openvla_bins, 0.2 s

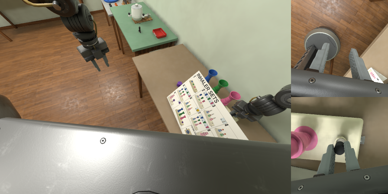R 560 107 610, 16 35 92, 64 68 -36, 19. L -222 -159 502, 0 47 88, 77 -57 30, 40. Camera 1539, 0 -47 -88

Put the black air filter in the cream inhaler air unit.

128 129 129 128 128 128 35 128 128 128 128 128 128 93
